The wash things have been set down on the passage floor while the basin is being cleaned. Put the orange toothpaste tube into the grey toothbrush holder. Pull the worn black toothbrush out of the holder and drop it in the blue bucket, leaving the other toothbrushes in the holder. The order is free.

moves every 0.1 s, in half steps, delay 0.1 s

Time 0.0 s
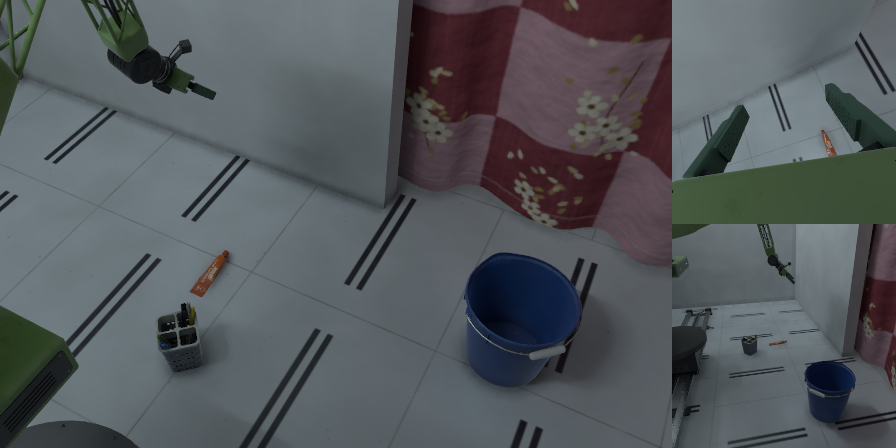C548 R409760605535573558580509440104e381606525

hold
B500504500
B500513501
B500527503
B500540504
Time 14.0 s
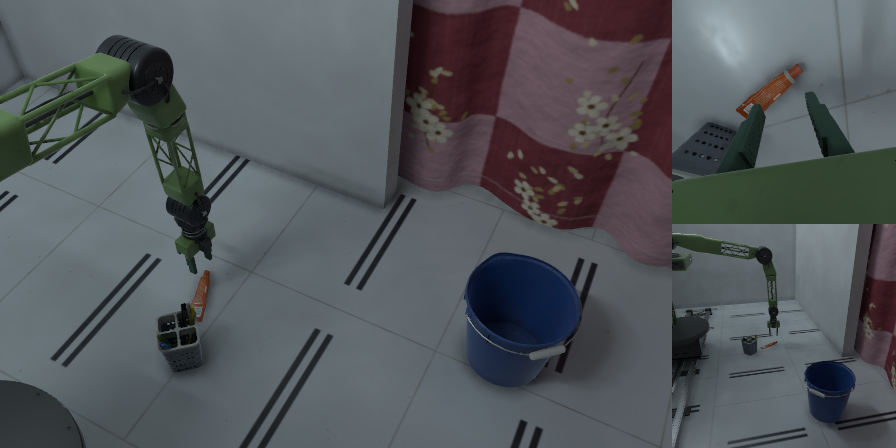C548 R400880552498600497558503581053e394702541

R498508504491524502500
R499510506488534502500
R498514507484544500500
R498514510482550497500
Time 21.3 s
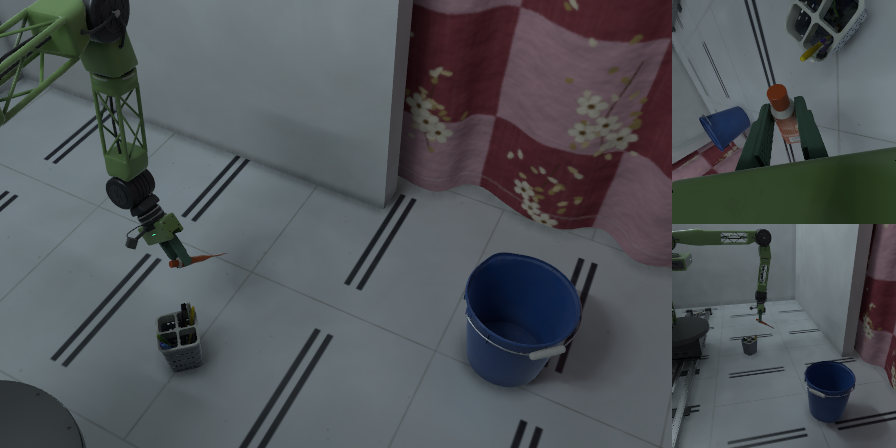C548 R403835515549577458427562529027e376672552

R502464462465456508500
R502468462462456508500
R502472462462458508500
R501476460461458509500
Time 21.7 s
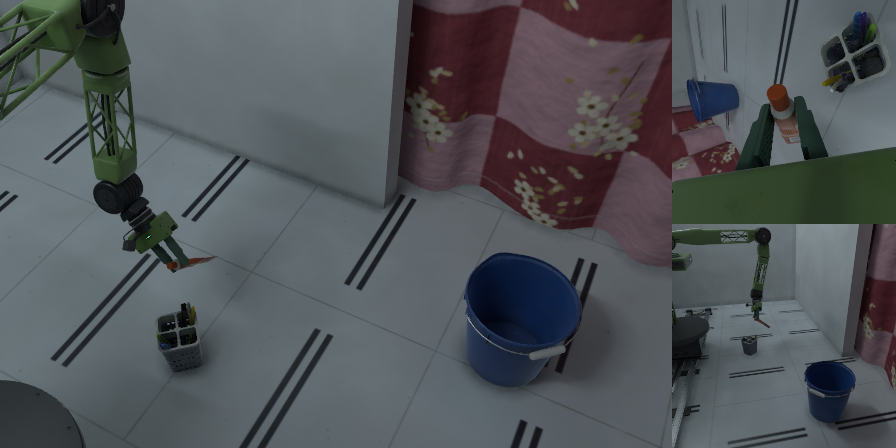C548 R403827507558570458420559487027e374669553

R503482459459460507500
R503486459458462506500
R503492459457462507500
R501496460457462507500
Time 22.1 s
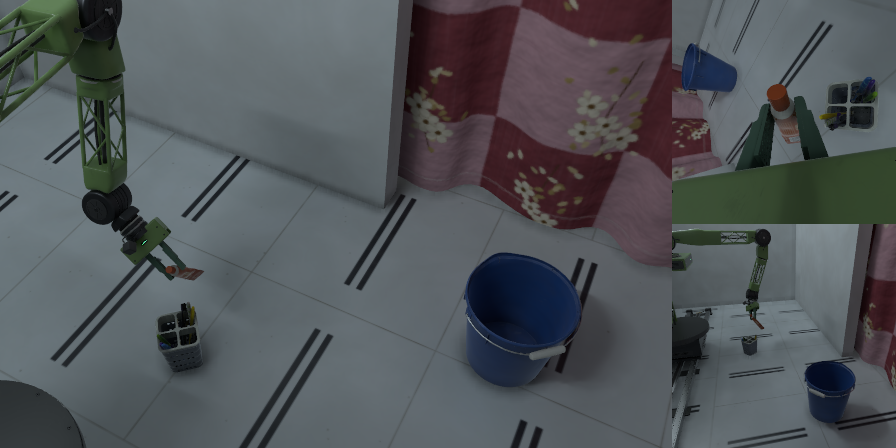C548 R404823497568560457428541444027e372675554

R502500462457466507500
R501504460457468507500
R502504467461474506500
R501506473470478504500
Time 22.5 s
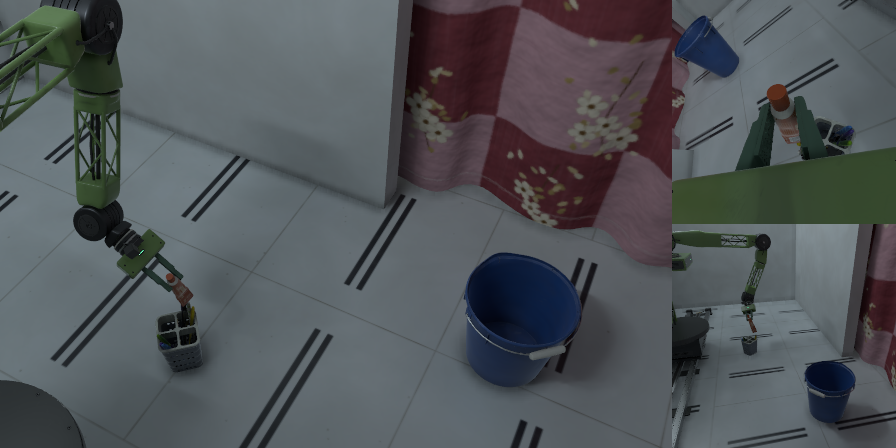C548 R404823490574552457442518421027e370682554

R500504482477484503500
R500504487484490503500
R499502493
R500500497497498500500
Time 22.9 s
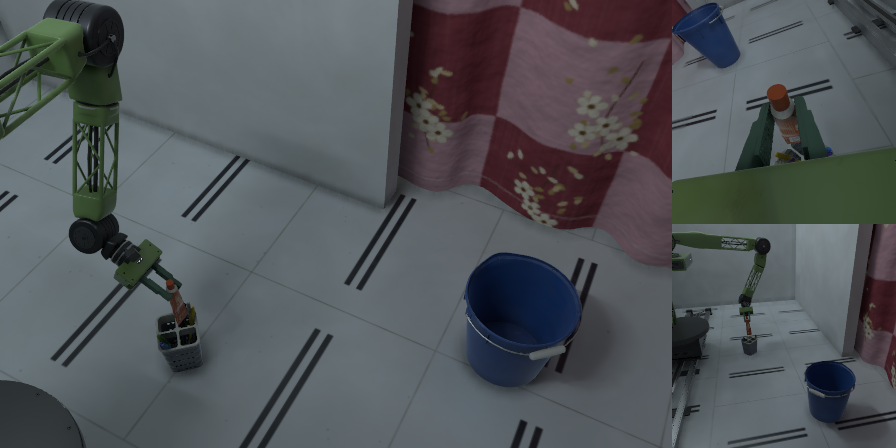C548 R404824486578546458452501412027e370688554

hold
hold
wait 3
R498500501
hold
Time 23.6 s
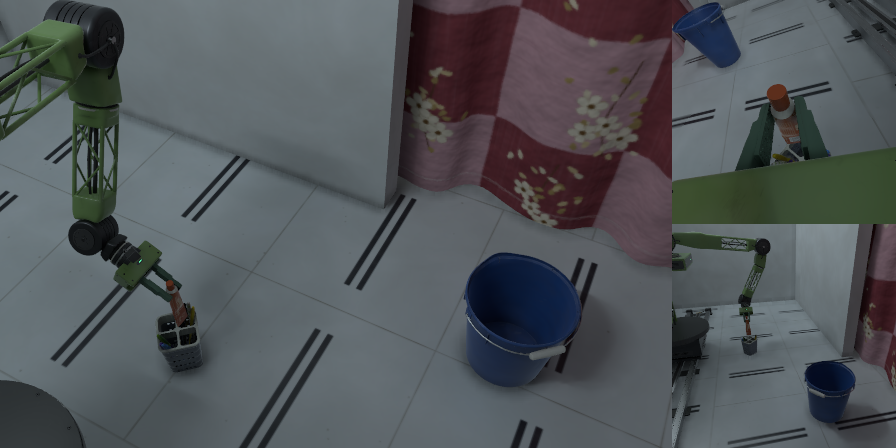C548 R404824485578546458453500412027e369689554

hold
hold
R501508502498496501500
R503520500497492500500
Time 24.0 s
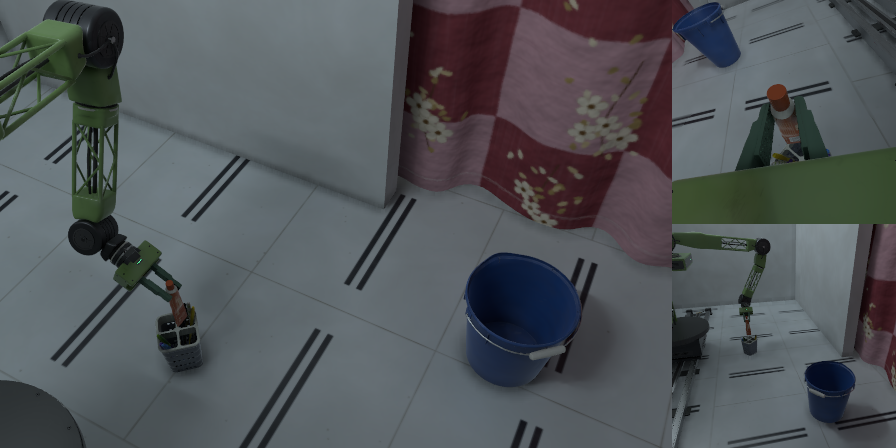C548 R404824485578546458453500412027e369689554

R504536499494492499500
R503550500494492499500
R503556500497494500500
R501558502
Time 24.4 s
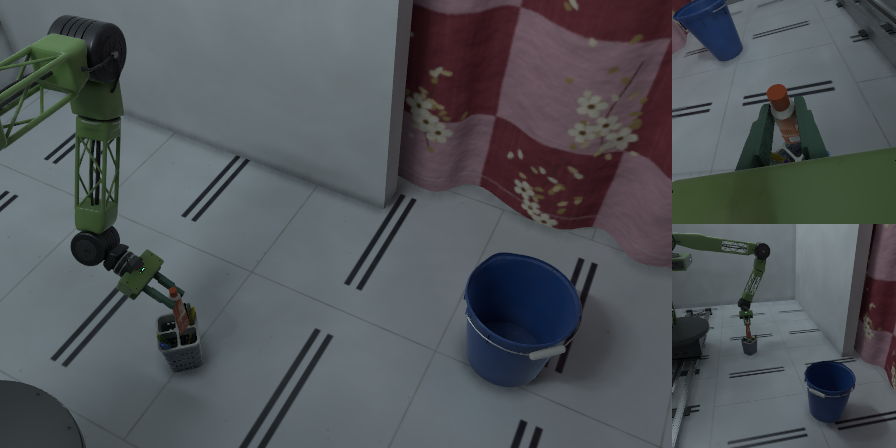C548 R405833485581544461458497409027e369697553

R500558500500498500500
R497560500
R498566501
R500572500
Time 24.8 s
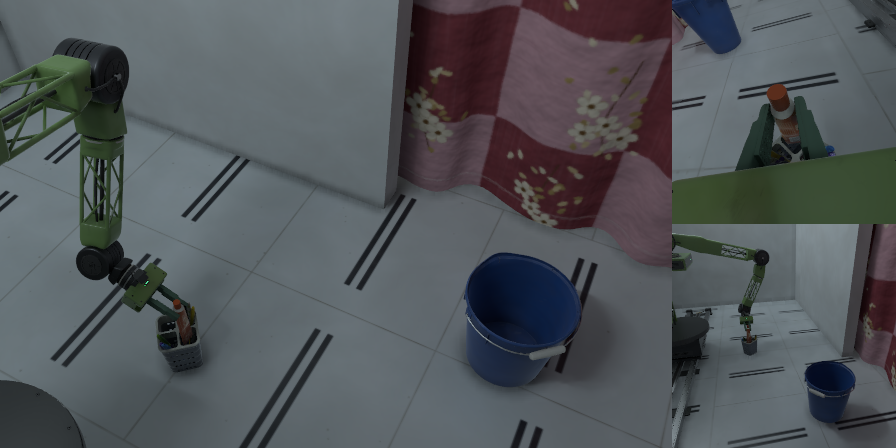C548 R405846486581544462459497409027e368709551

R500572500
R500568500
R500558500
R500546500
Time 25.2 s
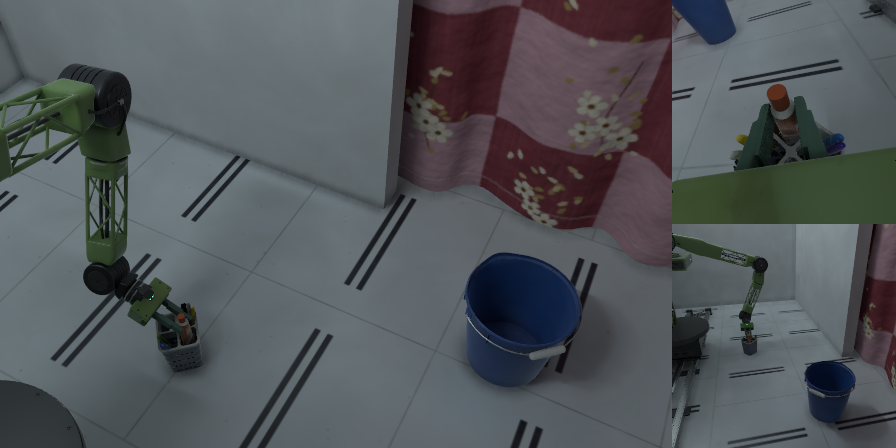C548 R405862486581544462459497409027e366725547

R500532500
R498522501
hold
hold
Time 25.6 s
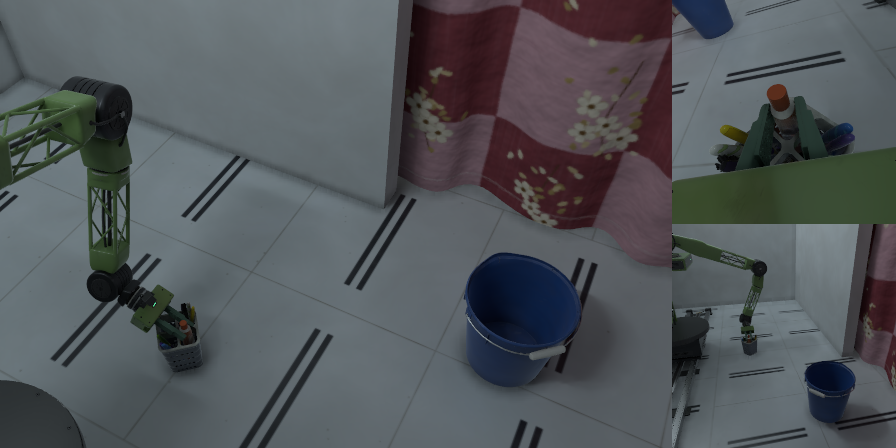C548 R405867486581544462459497409027e366730545

hold
R502500499500500500512
hold
R500500500
